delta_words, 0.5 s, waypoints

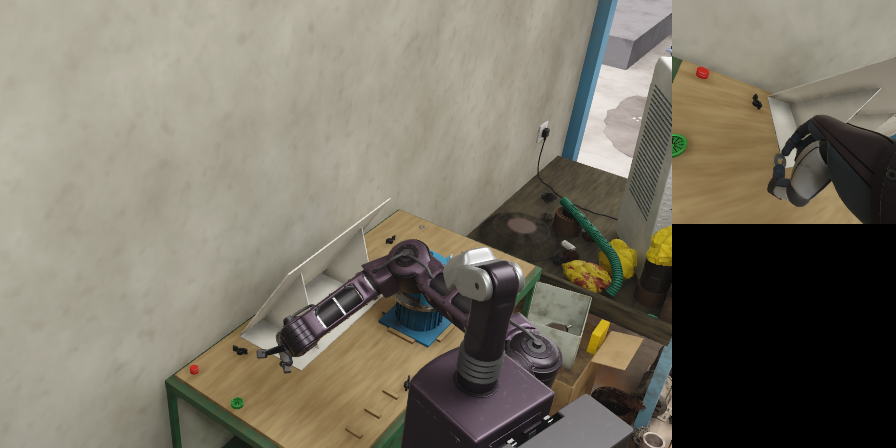R -62 1153 1198, -1 100 3, -23 -3 97, 7, tips 15 24 91, 15 51 92, 5 37 54, -8 34 49, -18 34 44. Base. Camera 1238, 2 54 84, 100 -5 0

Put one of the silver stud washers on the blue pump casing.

R right 40 up 115 away 27 tipaway 0 close 7t500503498i501496498m500501500r500501499l500500500 B500500500
